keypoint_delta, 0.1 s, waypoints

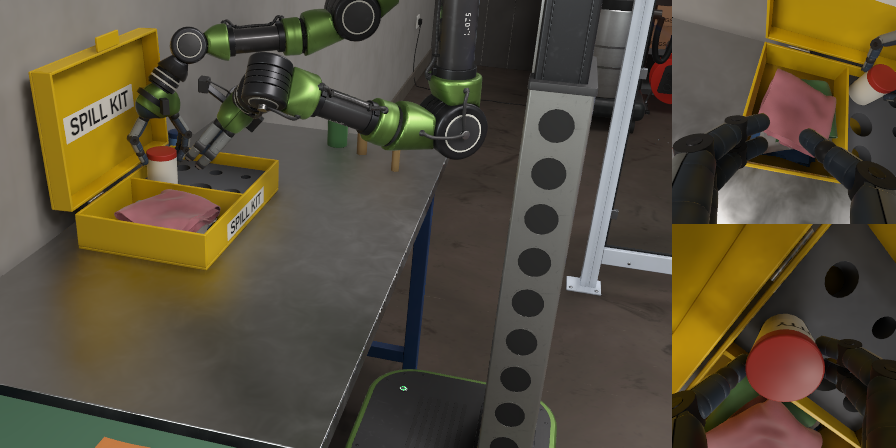R -341 609 1583, 0 100 0, 85 0 53, 54, tips 0 -36 145, 12 35 146, -12 35 146. L -221 513 1355, -62 77 18, 16 -10 98, 26, tips 0 22 145, 12 -21 147, -12 -21 146. Base. Camera 713, 2 43 90, 100 -4 0

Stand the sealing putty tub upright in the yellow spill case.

R501501500512500508487500492t500518497i500486497m500485497 L500499501502501503500501494t500501500i500500500m500499501 B500500500
